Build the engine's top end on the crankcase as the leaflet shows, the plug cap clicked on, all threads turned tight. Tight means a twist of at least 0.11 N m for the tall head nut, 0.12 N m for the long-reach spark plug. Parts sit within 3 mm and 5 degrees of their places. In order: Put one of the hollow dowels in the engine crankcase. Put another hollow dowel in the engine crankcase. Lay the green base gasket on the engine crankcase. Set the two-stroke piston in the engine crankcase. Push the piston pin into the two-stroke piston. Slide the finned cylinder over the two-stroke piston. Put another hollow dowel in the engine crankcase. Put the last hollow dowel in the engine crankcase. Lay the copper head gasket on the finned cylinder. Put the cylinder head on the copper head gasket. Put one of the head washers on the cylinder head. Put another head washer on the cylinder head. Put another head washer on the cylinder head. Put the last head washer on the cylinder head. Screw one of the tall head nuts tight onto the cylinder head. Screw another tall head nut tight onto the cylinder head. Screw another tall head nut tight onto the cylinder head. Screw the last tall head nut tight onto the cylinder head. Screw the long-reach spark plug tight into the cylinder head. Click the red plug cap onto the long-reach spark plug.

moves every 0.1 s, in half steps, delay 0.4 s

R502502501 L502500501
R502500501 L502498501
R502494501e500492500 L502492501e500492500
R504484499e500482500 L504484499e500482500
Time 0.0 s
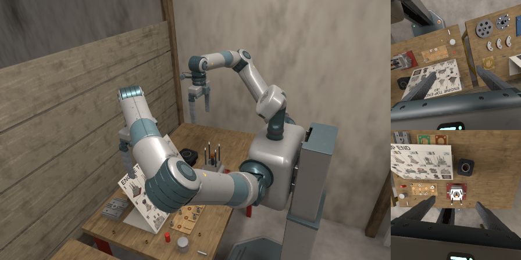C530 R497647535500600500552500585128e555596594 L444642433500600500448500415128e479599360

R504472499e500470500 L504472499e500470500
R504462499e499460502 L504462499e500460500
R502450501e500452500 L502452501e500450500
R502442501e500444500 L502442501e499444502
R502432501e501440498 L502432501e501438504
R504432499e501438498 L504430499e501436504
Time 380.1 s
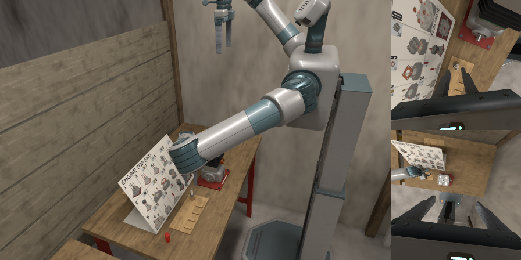C530 R528571558500600500541500591128e579520624 L479719489500600500600500508034e486617412

L504530499
L504550499500498500500
L502562501
L502568501
L502570499e505534520
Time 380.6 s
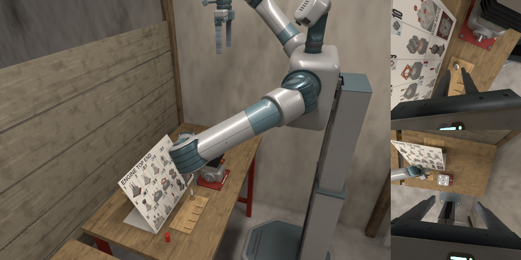C530 R528571558500600500541500591128e579520624 L479719490500600500600500509034e486617412

L502560499e503526518
L502546499
L500528500
hold
hold
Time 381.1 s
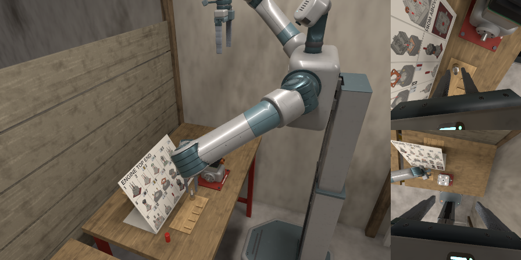C530 R528571558500600500541500591128e579520624 L480730490500600500599500510034e487623415

hold
hold
L502502501500500500466
hold
hold
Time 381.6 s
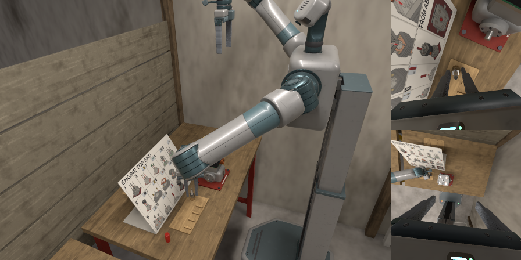C530 R528571558500600500541500591128e579520624 L480736489500600500599500510034e487626417

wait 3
L502480501
L502456501
L502418501
L504388499
L505366504
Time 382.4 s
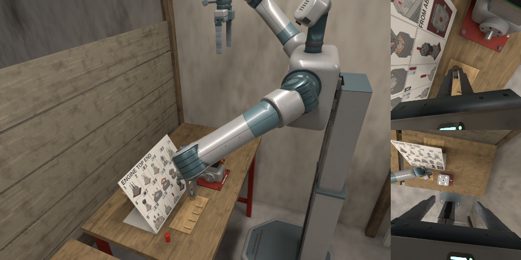C530 R528571558500600500541500591128e579520624 L480736489500600500599500510020e487626417

L509356507e487424480
L518354518
L527354530
L537364546
L546378557500496500500
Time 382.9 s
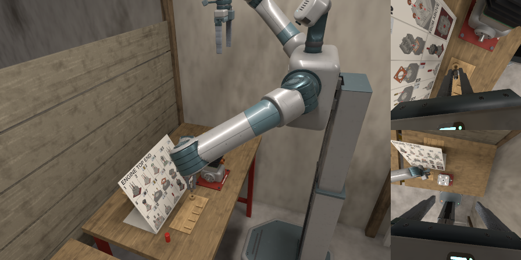C530 R528571558500600500541500591128e579520624 L480721490500600500599500510020e486619413

L550400564500468500500e474460555
L550420564500434500500
L550436566500402500500
L552446567501382498500
L553454569501372498500e482502580
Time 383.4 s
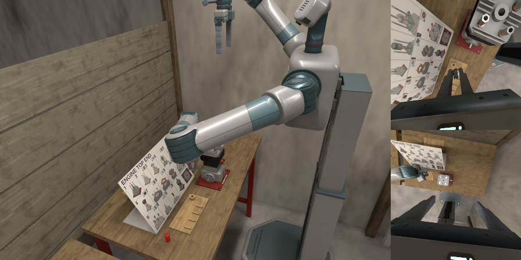C530 R528571558500600500541500591128e579520624 L484694496500600500599500511020e483606413

L555458570501368498500e483502582
L555460572500366500500e484502587
L557462572500366500500e487504590
L557466572500364500500e490508593
L557476572502364501500e493512590
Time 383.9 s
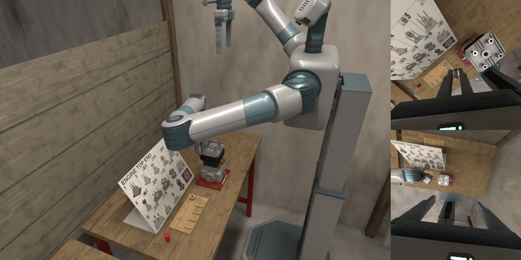C530 R528571558500600500541500591128e578520624 L494681509500600500577500564020e479603426

L552502567502364501500e499526585
L544530556502368501500
L532550540500386500500
L519554522500408500500
L510542509500440500500
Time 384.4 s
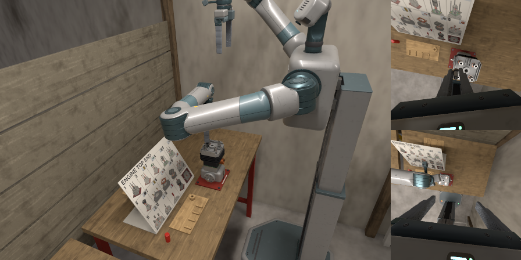C530 R528571558500600500541500591128e579520624 L504674523500600500499500600020e476604443

hold
L502510501502486501500
hold
hold
hold
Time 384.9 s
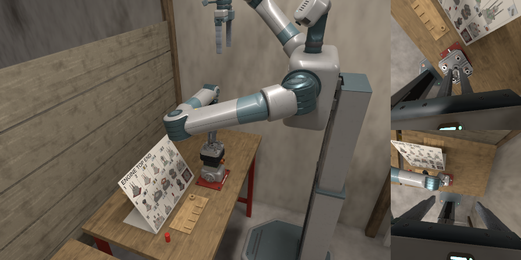C530 R528571558500600500541500591128e579520624 L509681531500600500433500575020e477613453

L504504499
L504508499
L504512499
L502516501
L502518501
L502520501500508500500
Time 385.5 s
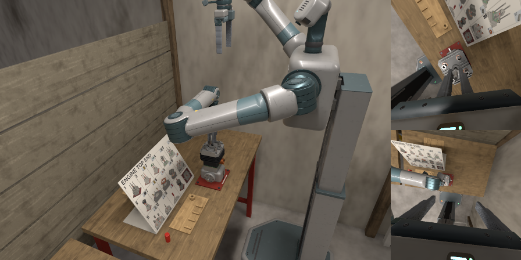C530 R528571558500600500541500591128e579520624 L509682531500600500429500570020e477614452

L502514499500546500500
L502508499499590502500e495480503
L502506499499626502500e494470507
L502506499498644501500
L502506499498652501500
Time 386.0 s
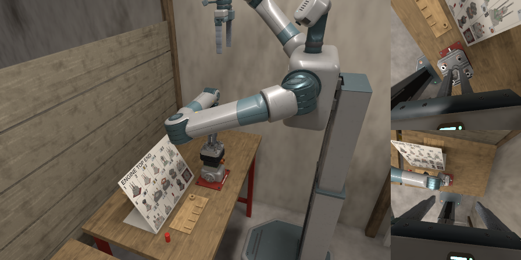C530 R528571558500600500541500591128e579520624 L510685531500600500429500571021e478616452

L502506499498654501500e493468509
L502506499500656500500
L502506499500656500500
L502506499498656499500e494466507
L502506499498656499500
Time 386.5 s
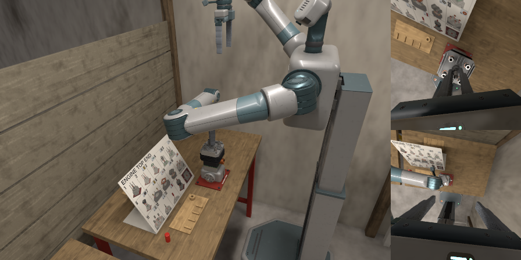C530 R529571558500600500541500591128e578520624 L510685531500600500495500600020e477611453

L502506499498656499500
L502506501498656499500e497470512
L502506501500656500500
L502506501500656500500
L502506501500656500500e499470512
